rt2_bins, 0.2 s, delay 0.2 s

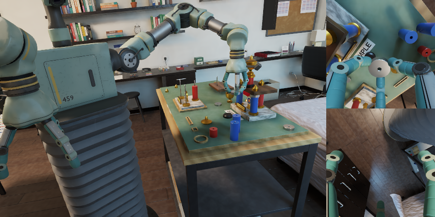R 354 -147 233, 0 0 -100, 0 100 0, 142, tips 0 -82 147, 71 41 147, -71 41 147. L 310 616 179, 0 0 -100, 66 -75 0, 36, tips 0 24 146, 24 -14 146, -23 -14 146. Base. Camera 811 -136 463, -77 52 -37, 59 80 -10

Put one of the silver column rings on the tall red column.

0 128 128 128 128 128 128 0 128 128 128 128 128 128 128 128 128 128 128 128 128 128 128 217 128 128 128 128 128 128 128 128 128 139 112 146
